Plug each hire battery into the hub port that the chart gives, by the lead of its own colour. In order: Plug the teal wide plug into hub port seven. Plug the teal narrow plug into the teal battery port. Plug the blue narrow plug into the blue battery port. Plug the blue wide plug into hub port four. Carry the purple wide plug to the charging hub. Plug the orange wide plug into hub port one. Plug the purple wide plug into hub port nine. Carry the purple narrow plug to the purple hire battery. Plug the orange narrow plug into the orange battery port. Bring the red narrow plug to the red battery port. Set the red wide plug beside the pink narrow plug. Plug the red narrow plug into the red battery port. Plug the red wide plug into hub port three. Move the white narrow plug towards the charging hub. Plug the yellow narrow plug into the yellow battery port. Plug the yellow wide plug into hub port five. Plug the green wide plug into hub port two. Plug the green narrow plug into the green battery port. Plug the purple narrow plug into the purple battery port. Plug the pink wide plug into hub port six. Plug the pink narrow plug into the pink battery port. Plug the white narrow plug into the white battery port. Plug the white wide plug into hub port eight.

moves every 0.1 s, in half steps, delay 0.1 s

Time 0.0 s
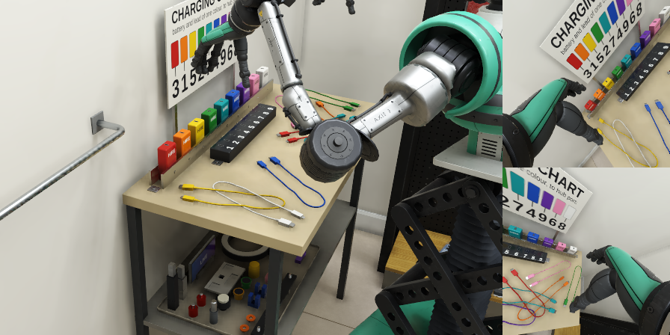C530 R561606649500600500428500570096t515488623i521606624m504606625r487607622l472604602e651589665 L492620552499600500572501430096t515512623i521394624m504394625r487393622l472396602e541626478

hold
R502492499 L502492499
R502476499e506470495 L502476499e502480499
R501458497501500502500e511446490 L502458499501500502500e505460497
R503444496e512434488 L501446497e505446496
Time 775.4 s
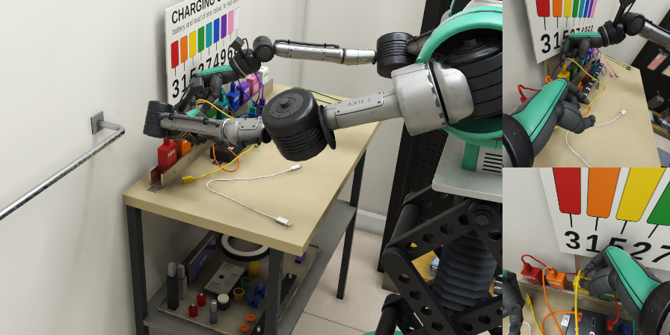C530 R474660591468583454414494550001t514536624i516558626m507545562r490543555l478542550e596624603 L490660555573564522529501404015t515474624i515432625m506457574r490460566l479461559e525611472

R500504500
R500506500
hold
R502508499t503520493i504479492
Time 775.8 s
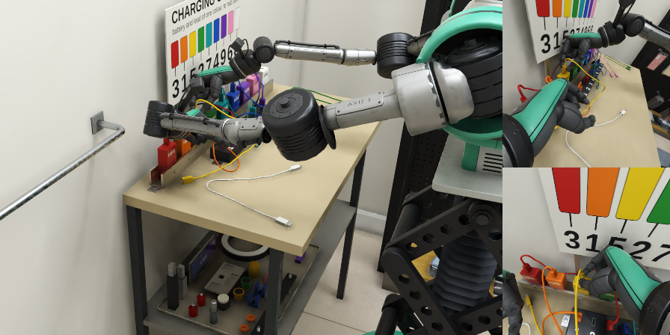C530 R474660591467583454414494551001t515536624i516558626m507545562r490543555l478542550e596624603 L490660555573564522529501404015t515474624i515432625m506457574r490460566l479461559e525611472

Rt503523491i504476490
R500510500t504526489i505474488
Rt505529487i503471485
Rt506532485i504468483
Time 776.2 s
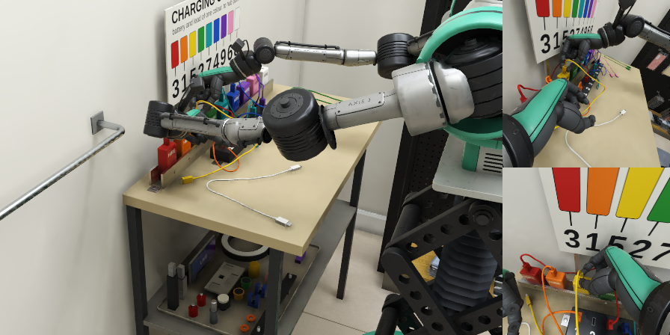C530 R475660591467583454414494551000t514536624i519558626m507545562r490543555l478542550e596624603 L490660554573564522529501404015t515474624i515432625m506457574r490460566l479461559e525611472

Rt506534484
hold
Rt505533484
hold
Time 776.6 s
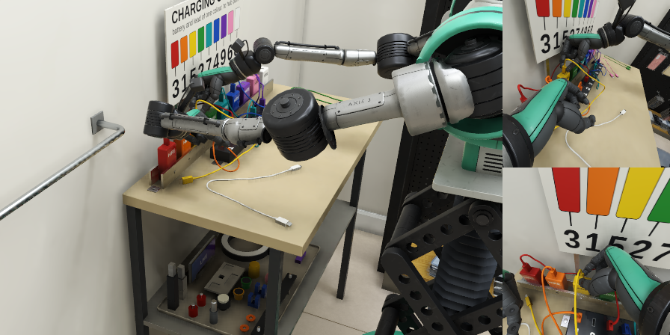C530 R474660591467583454414494551000t515536624i516557626m507545562r490543555l478542550e596624603 L490660554573564522529501404015t515474624i515432625m506457574r490460566l479461559e525611473

hold
R500508500499502498500
hold
R500510500500502500500
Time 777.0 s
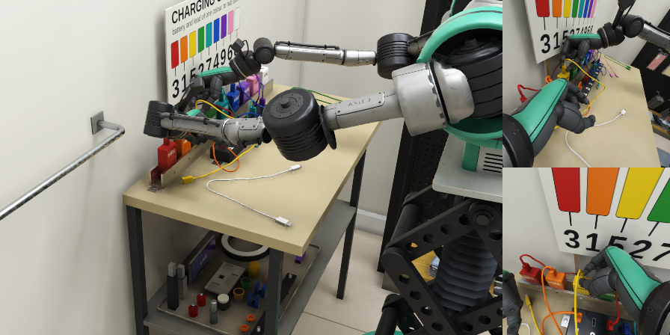C530 R474660591467582454414494551000t515536624i516558626m507545562r490543555l478542550e596624603 L490660554573564522529501404015t515474624i515432625m506457574r490460566l479461559e525611472

R500510500500502500500
hold
hold
hold
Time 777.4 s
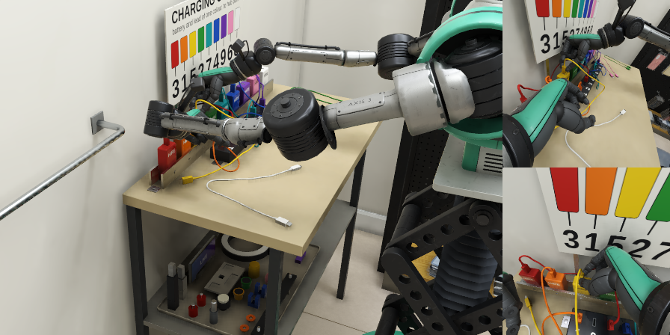C530 R474661592466582454415494552000t515536624i516558626m507545562r490543555l478542550e596625603 L490660554573564522529501404015t515474624i515432625m506457574r490460566l479461559e525611472

hold
hold
R498510501501502497500
R498512501
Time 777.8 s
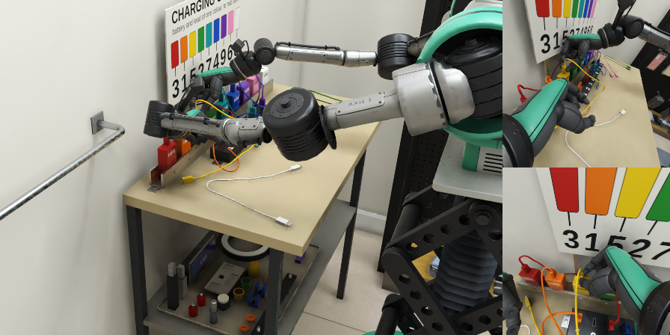C530 R474661592466582454415494552000t515536624i516558626m507545562r490543555l478542550e596625603 L490660554573564522529501404015t515474624i515432625m506457574r490460566l479461559e525611472

R500514500499504498500
R501514502
hold
hold
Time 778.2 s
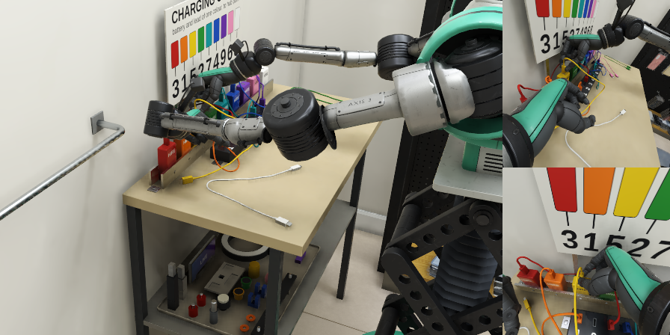C530 R474661592465582455416494554000t517537624i516558626m507545562r490543555l478542550e596625602 L490660554573564522529501404015t515474624i515432625m506457574r490460566l479461559e525611472

hold
hold
Rt501533485i506467483
hold
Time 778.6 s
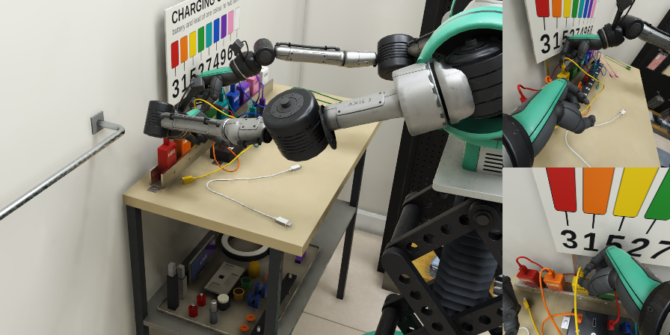C530 R474661592465582455416494554000t518537624i516558626m507545562r490543555l478542550e596625602 L490660554573564522529501404015t515474624i515432625m506457574r490460566l479461559e525611472

hold
R499514498501494497500t501535482i507464480
R499514498502488499500t501536481i507464479
R499514498502486499500i507463479
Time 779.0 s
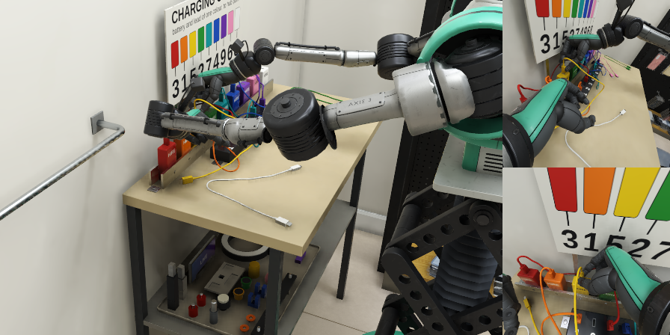C530 R474661592466582454415494552000t517537624i516558626m507545562r490543555l478542550e596625602 L490660554573564522529501404015t515474624i515432625m506457574r490460566l479461559e525611472

R500514500499488498500
hold
hold
hold
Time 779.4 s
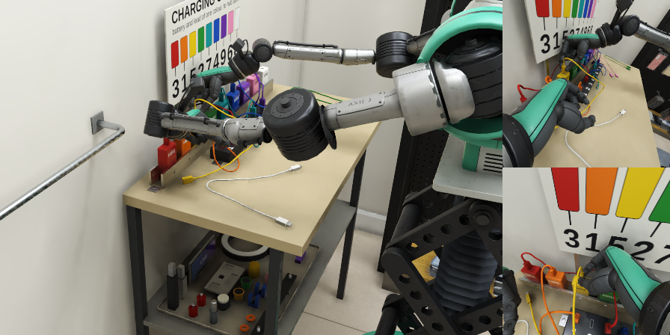C530 R474661592469582452412494546000t517537624i516558626m507545562r490543555l478542550e595624603 L490660554573564522529501404015t515474624i515432625m506457574r490460566l479461559e525611472

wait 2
R501514497
R501516497
R504518498501502497500
hold
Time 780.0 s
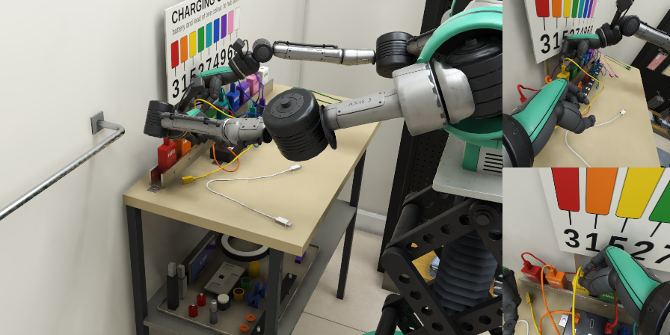C530 R474661592469582452412494546000t517537624i516558626m507545562r490543555l478542550e595624603 L490660554573564522529501404015t515474624i515432625m506457574r490460566l479461559e525611472

R501518497
hold
R501518497t500535482
hold
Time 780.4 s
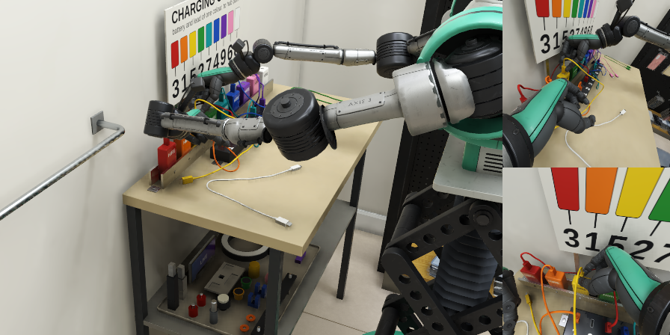C530 R474661592469582452412494547000t517537624i516558626m507545562r490543555l478542550e595624603 L490660554573564522529501404015t515474624i515432625m506457574r490460566l479461559e525611472

hold
hold
hold
hold
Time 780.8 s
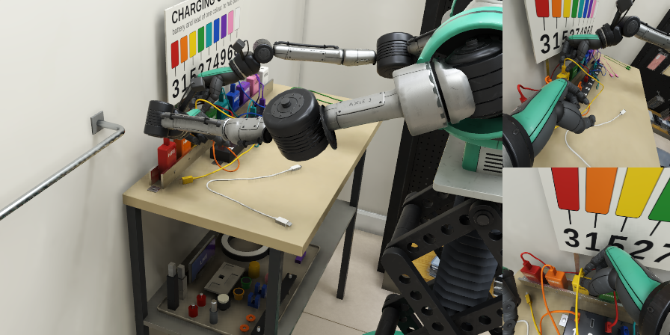C530 R474661592469582452412494547000t515537624i516558626m507545562r490543555l478542550e595624603 L490660554573564522529501404015t515474624i515432625m506457574r490460566l479461559e525611472

hold
R501518497
R500520496
R500520496501502497500
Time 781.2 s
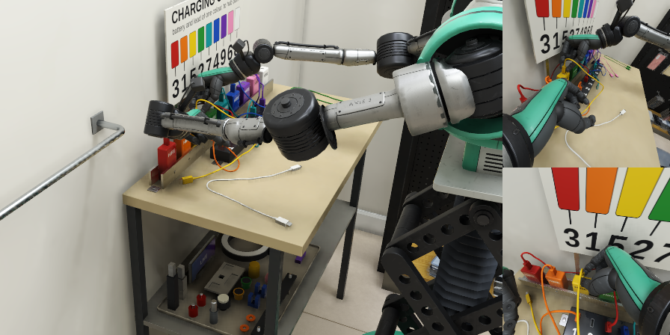C530 R474661592469582452412494547000t514538624i516558626m507545562r490543555l478542550e596624603 L490660554573564522529501404015t515474624i515432625m506457574r490460566l479461559e525611472

R500522496
hold
hold
hold
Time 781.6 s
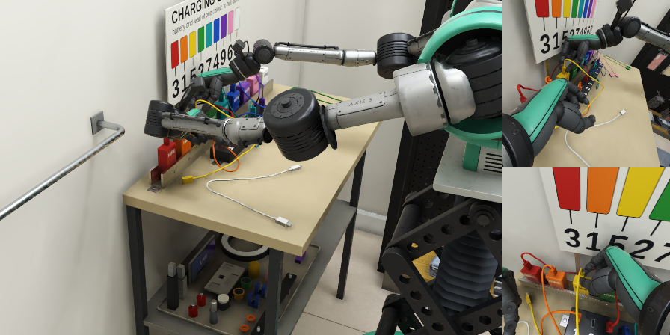C530 R474661592468582453413493548000t514538624i516558626m507545562r490543555l478542550e596624603 L490660554573564522529501404015t515474624i515432625m506457574r490460566l479461559e525611472

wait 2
R501522497501502497500t504535482i507462478
R501524497501504497500
R502524499501504497500
R500526500500504496500
R502526499500504496500
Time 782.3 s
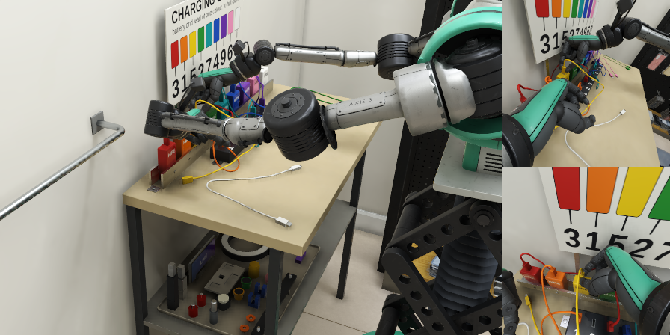C530 R474661591466582454414493550000t514538624i517558626m507545562r490543555l478542550e596625602 L490660554573564523529501404015t515474624i515432625m506457574r490460566l479461559e525611472

R500522496
Rt508536482i507463479
R501514497
hold
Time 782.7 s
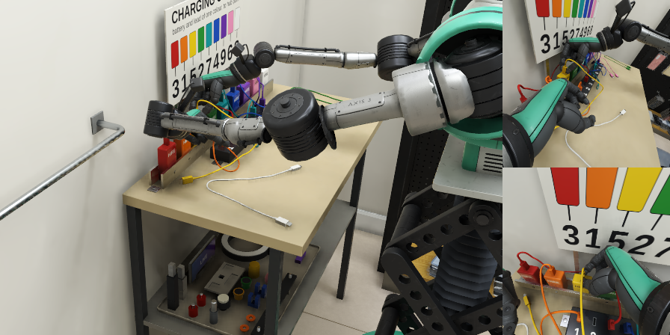C530 R474663592466582454414494551000t512538624i517558626m507546562r490543555l478542550e596625602 L490660554573564522529501404015t515474624i515432625m506457574r490460566l479461559e525611472

hold
hold
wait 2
R499514498t509543475i509456471
Rt510545473i510455469
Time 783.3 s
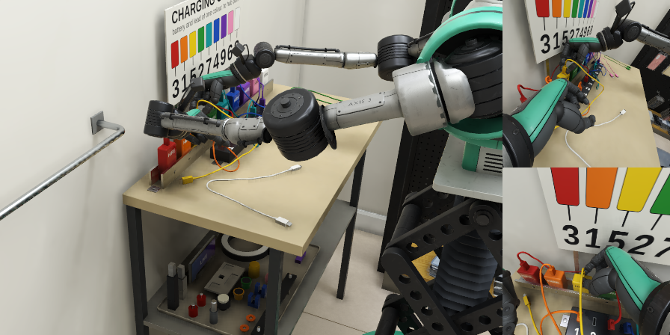C530 R474663592466582454414494551000t512538624i516558626m507546562r490543555l478542550e596625602 L490660554573564522529501404015t515474624i515432625m506457574r490460566l479461559e525611472

R497516497t510545472i510454468
hold
R497518497
R497520497
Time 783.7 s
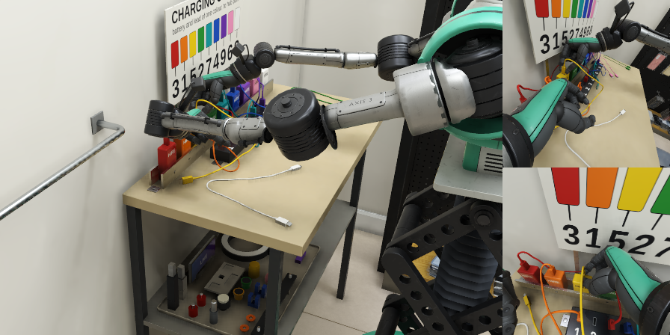C530 R474663591466582454414494551000t512539624i516559626m507546562r490543555l478542550e596625602 L490660554573564522529501404015t515474624i515432625m506457574r490460566l479461559e525611472

R497522499
R498522501
R497524499
hold
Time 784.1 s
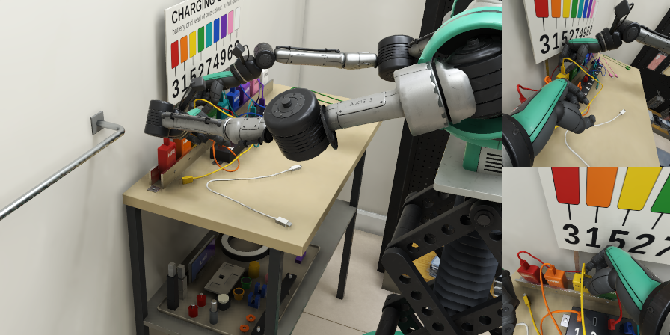C530 R474663591466582454414494551000t513541623i516561627m507546562r490543555l478542550e596625602 L490660554573564522529501404015t515474624i515432625m506457574r490460566l479461559e525611472

R496524500
R496526500
hold
hold
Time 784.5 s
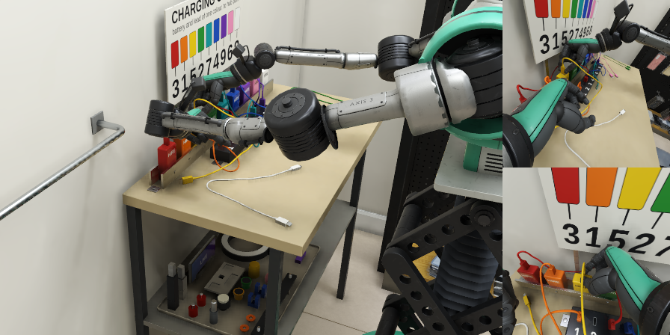C530 R474663591466582454414493551000t514541623i516561627m507546562r490543555l478542550e596626602 L490660554573564523529501404015t515474624i515432625m506457574r490460566l479461559e525611472

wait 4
R497524499
hold
R497524497
hold
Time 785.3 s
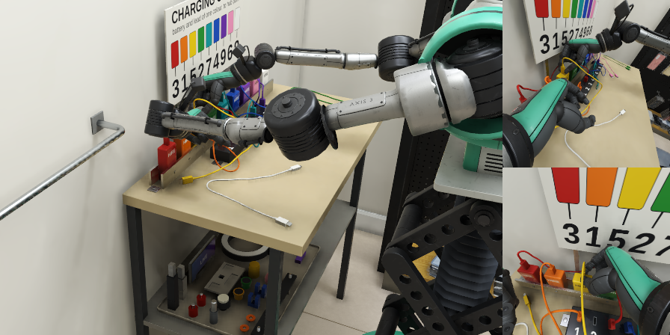C530 R475663591466582454414493551000t514542622i516562627m507546562r490543555l478542550e596626602 L490660554573564523529501404015t515474624i515432625m506457574r490460566l479461559e525611472

R497524497
Rt508539475
R497524499
Re500500500
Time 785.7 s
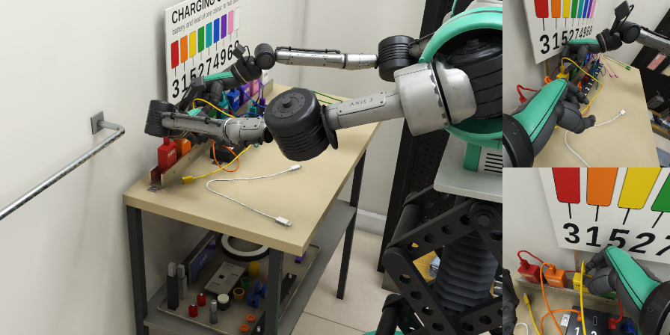C530 R475664591466582454414493551000t515543622i516563627m507546562r490543555l478542550e596626602 L490660554573564523529501404015t515474624i515432625m506457574r490460566l479461559e525611472

hold
R497522497
hold
hold
hold
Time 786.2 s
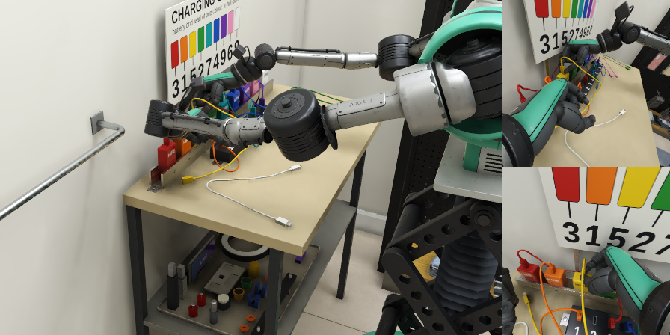C530 R475664591466582454414493551000t517545622i515564627m507546562r490543555l478542550e596625602 L490660554573564523529501404015t515474624i515432625m506457574r490460566l479461559e525611472

R497518497t504531482i510452474
R497514497t502525487i507458480
R499510498t501518492i506465486
R499506498t501515494i505468488
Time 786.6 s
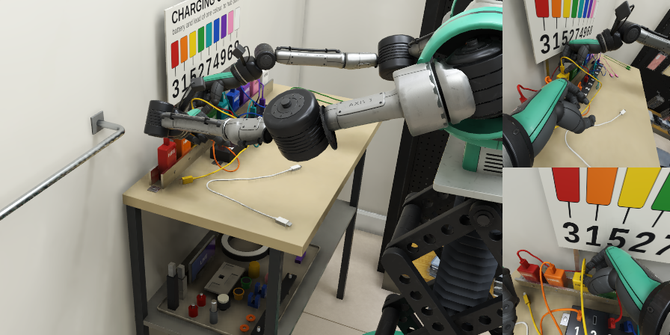C530 R475664591466582454414494551000t517544622i515564627m507546562r490543555l478542550e596625602 L490660554573564522529501404015t515474624i515432625m506457574r490460566l479461559e525611472

R501504497t500513495i504472490
R503504497t501513495i504475491
R501504497t501513496i501477492
Rt501513495i498479492
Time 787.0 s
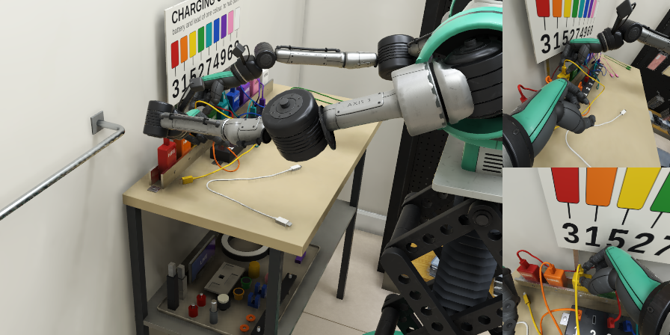C530 R475663592467583454414494552000t516540624i521561627m507545562r490543555l478542550e597625603 L490660555573564522529501404015t515474624i515432625m506457574r490460566l479461559e525611472

Rt501512496i499480493
hold
Rt502513496i502482494
hold
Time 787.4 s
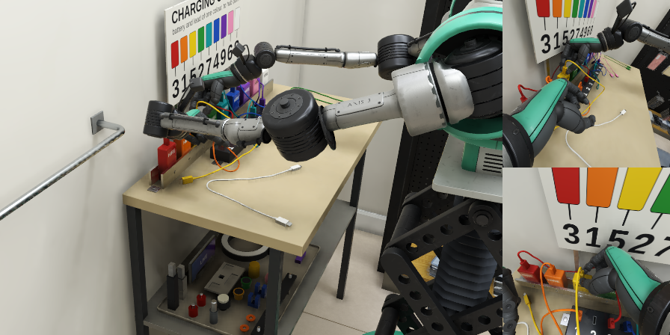C530 R475663591467582454414494551000t514538624i518560627m507545562r490543555l478542550e597625603 L490660554573564522529501404015t515474624i515432625m506457574r490460566l479461559e525611472

Rt502513496
Ri502483494
Rt503513496
R502506499t502510497i501487496
R502504499t501503499i501496499
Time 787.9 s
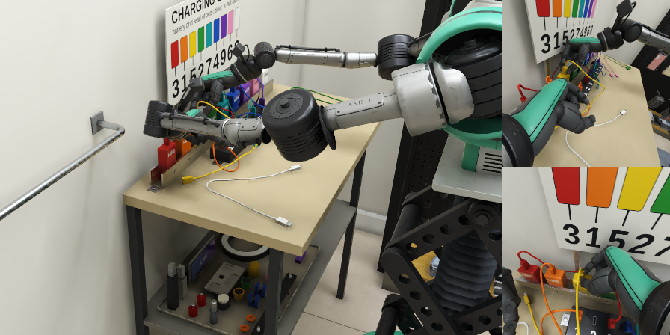C530 R475663591467582454414494551000t514538625i516560627m507545562r490543555l478542550e597625603 L490660554573564522529501404015t515474624i515432625m506457574r490460566l479461559e525611472

R502502499t500499500i500501500
R500500500t500499500i500501500
R500500500500502500500t500498500i500501500
Rt500498500i500502500
R500498500t500495500i499505499m500500502r500499502l500499501
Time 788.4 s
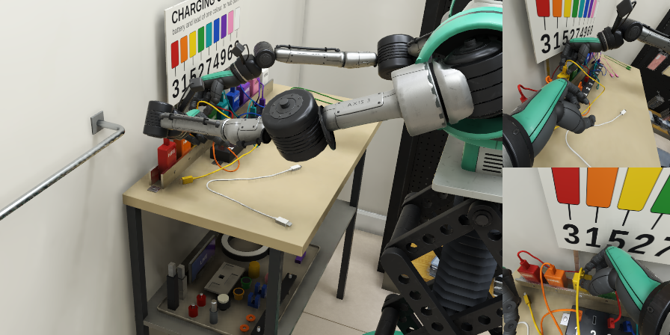C530 R475663591467583454415494552003t513536625i516562627m507546562r490543555l478542550e597625603 L490660555573564522529501404015t515474624i515432625m506457574r490460566l479461559e525611472

R498494501t501494500m500497504r500497503l501497503
R497490499i499502499m500499504r500499505l500499504
R497488497i500499499m500499507r500499504l501498504
R498490496t501499500r500500507l501499505
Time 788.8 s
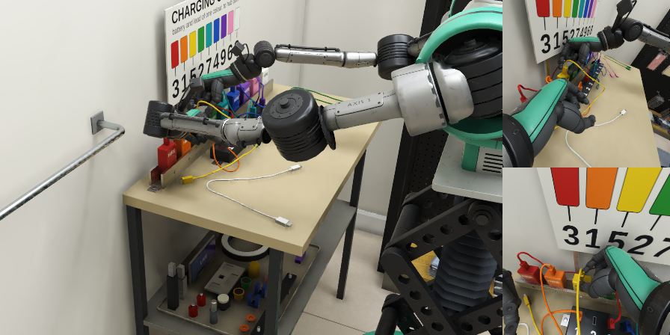C530 R475662591467583454415494552010t514530625i515567626m507543566r490541559l478540553e597625603 L490660555573564522529501404015t515474624i515432625m506457574r490460566l479461559e525611472

R499494498m500500503r500499505
Ri500499500m499500502r500500504l500501503
Rm499500502l500500502
Rr500500501
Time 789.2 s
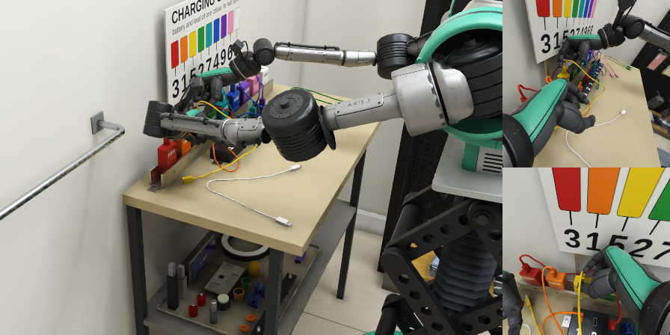C530 R474661591466582454415494552010t515529625i515565625m507543571r490540565l478539558e596625603 L490660554573564522529501404015t515474624i515432625m506457574r490460566l479461559e525611472

Rt500503500i500498500m500500503
Rt500506500i500495500
hold
Rt500505500i500495500
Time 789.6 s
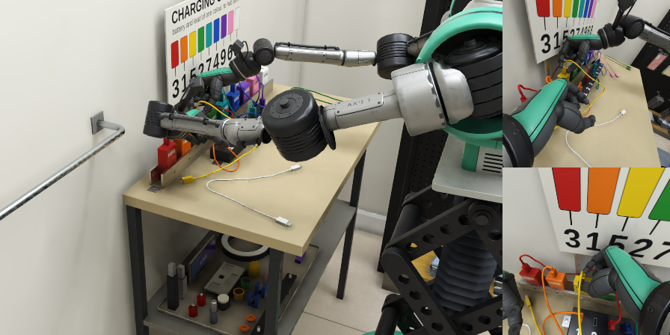C530 R474661591467583454415494552005t515533625i516562626m506543574r490540566l478539559e596625603 L490660555573564522529501404015t515474624i515432625m506457574r490460566l479461559e525611472

Rt500500499i501495500
Rt500502499i500498499
Rt502517494i503485494m500500498r500500499l501501499
Rt504532486i505472486m500500497r500500497l501501497
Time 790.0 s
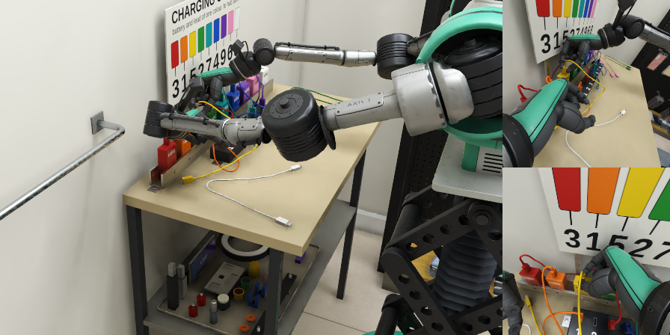C530 R474661591467583454415494552002t515534624i516559625m506543574r490540566l478539559e596625603 L490660555573564522529501404015t515474624i515432625m506457574r490460566l479461559e525611472

Rt506541478i508464478m500500497
Rm500500497r500500497l501500497
Rt506538479m500500497r500500497
Rm500500497l500500498
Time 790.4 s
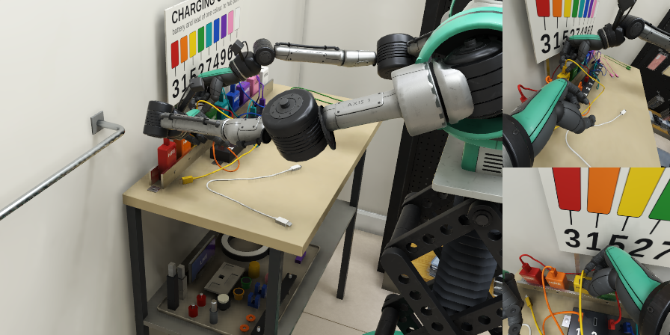C530 R474661591467583454415494552000t515537624i516558625m506544571r490540562l479539556e596625603 L490660555573564522529501404015t515474624i515432625m506457574r490460566l479461559e525611472

Rm500500497r500500497l500500498
hold
Ri508464478m500500497r500501497l500501498
hold
Rm500500497r500501498l500501498
hold
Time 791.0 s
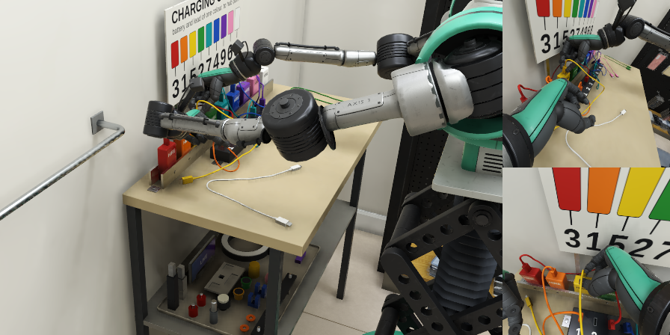C530 R474661591467583454415494552000t515537624i516558625m506544566r490541558l479540552e596625603 L490660555573564522529501404015t515474624i515432625m506457574r490460566l479461559e525611472

R500502500
R500506500m500501498r499501499l500501499
R500508500
R500512500
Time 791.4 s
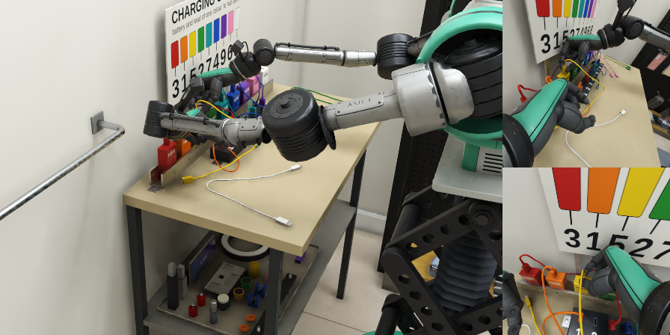C530 R474661591466582454415494552000t515537624i516558625m506544563r490542557l478541551e596625603 L490660554573564522529501404015t515474624i515432625m506457574r490460566l479461559e525611472

R498514501r500501499
R500516500
R500516500
hold
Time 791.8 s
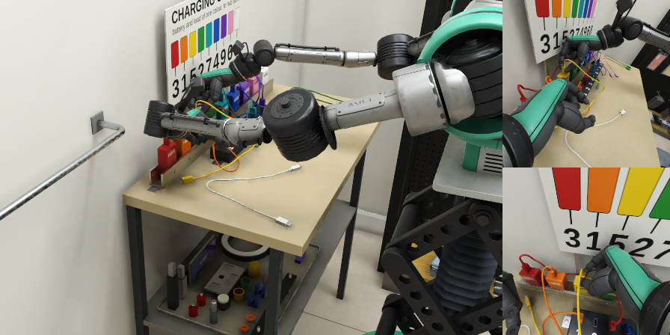C530 R474661591466582454415494552000t516537624i516558625m506545563r490542556l478542551e596625602 L490660554573564522529501404015t515474624i515432625m506457574r490460566l479461559e525611472

hold
hold
hold
R500516500501496497500t505539478i509462476
R498518501501494497500
